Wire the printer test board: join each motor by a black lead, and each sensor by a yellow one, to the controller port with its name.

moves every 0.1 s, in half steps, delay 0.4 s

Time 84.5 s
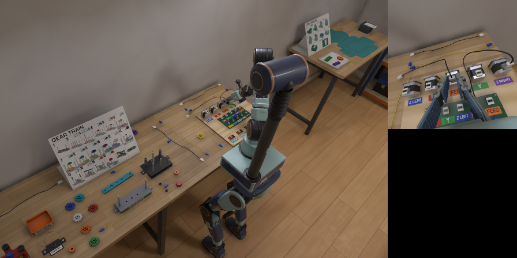C545 R581827645458578546575500567022e596694574

hold
hold
hold
R500512500499500499500
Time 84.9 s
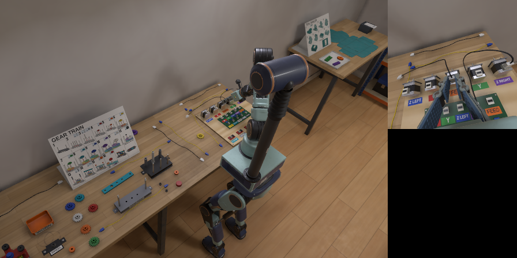C545 R581827645458578546575500567016e596694574

R500524500497500497500
R501530499
R501528499
R501526499
hold
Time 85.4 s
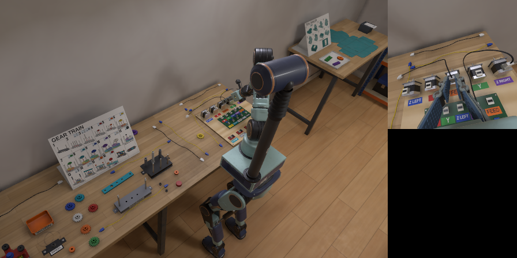C545 R581827645458578546574500567016e596694574

R501516499
R500508497
R500502497
R501498499
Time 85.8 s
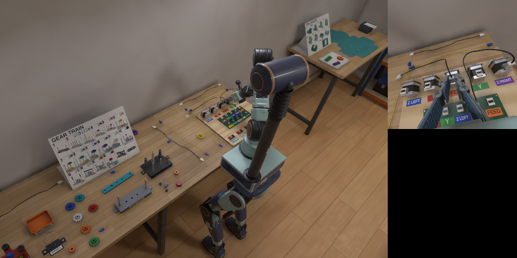C545 R581828645458578547574500567016e596696575

R501496499
hold
hold
R501498499500500500510
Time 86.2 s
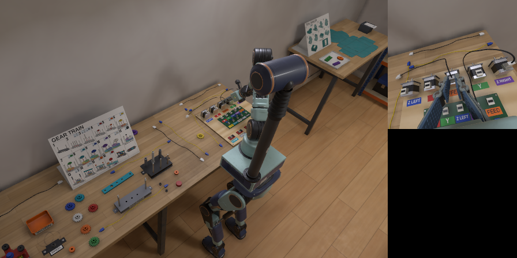C545 R581828646459579545575500567016e596695574

R500500500
hold
R500500500
R505496493
R512492487
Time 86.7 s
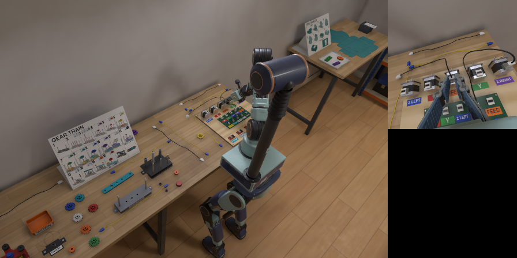C545 R581828646459579545574500567019e596695574

R523484477
R533474468500498500506
R541458458
R542448454
